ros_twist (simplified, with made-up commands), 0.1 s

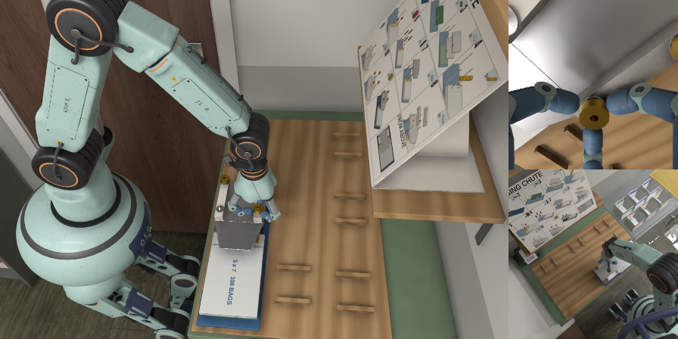R 379 0 98, 1 0 -100, 94 34 1, 27, tips 0 -22 133, 18 11 132, -19 11 133. Base. Camera 482 -574 932, -12 64 -76, 99 11 -6

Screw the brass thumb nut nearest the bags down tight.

twist: {linear: {x: 0.000, y: 0.000, z: 0.000}, angular: {x: -0.07, y: 0.04, z: 2.09}}
gripper: {position: 0.026}
thumb: {thumb_x: 0.000, thumb_y: 0.000, thumb_z: 0.000}
index: {index_x: 0.000, index_y: 0.000, index_z: 0.000}
middle: {middle_x: 0.000, middle_y: 0.000, middle_z: 0.000}
cmd_vel: {linear: {x: 0.000, y: 0.000}, angular: {z: 0.00}}
